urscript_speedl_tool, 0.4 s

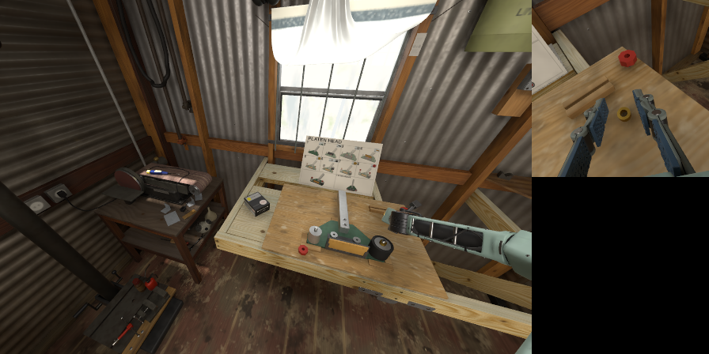R 590 623 550, 53 60 60, 75 1 -66, 42. Base. Camera 689, 0 58 81, 100 0 0

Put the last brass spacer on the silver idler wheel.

speedl(in_tool([-0.051, -0.002, 0.052, -0.01, -0.02, -0.01]), a=5)
rq_move(190)
set_base([0.000, 0.000, 0.000])
